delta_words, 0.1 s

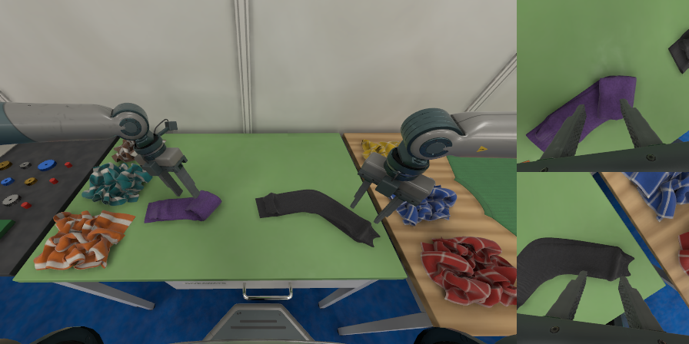R 298 464 272, 0 100 0, 71 0 -70, 56. L -229 499 359, 25 97 -8, 92 -26 -29, 60. Base. Head 0 48. Camera 1371, 0 75 67, 100 0 0

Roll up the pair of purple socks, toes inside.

R right 0 tipaway 0 L right 9 up 8 near 2 tipaway 2 tipleft 7 B500500500
